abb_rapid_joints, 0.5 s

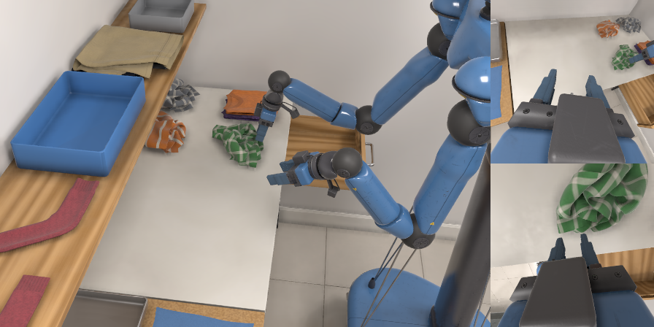R joints 7 25 90 2 -100 -6, 623 -267 878, 25 1 -97, 1 -100 -1, 33. L joints 7 4 140 27 -90 -19, 531 172 1064, 77 -36 -53, -43 -90 0, 59. Torso joints 646. Base. Camera 479 1442 2083, 9 -78 -62, -99 -13 2
T_ROB_R: MoveAbsJ [6.5,24.7,89.8,2.2,-100.3,-6.3], vmax, fine, tool0;
T_ROB_R: g_MoveTo 32.7;
T_ROB_L: MoveAbsJ [7.2,3.9,139.5,27.0,-90.0,-18.9], vmax, fine, tool0;
T_ROB_L: g_MoveTo 58.9;
Set_torso [646.3];
Set_base [0.0,0.0,0.0];

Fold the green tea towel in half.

T_ROB_R: MoveAbsJ [6.8,24.6,90.1,2.3,-100.5,-6.6], vmax, fine, tool0;
T_ROB_L: MoveAbsJ [6.7,3.8,139.9,26.6,-90.1,-18.6], vmax, fine, tool0;
Set_base [20.4,34.3,0.0];
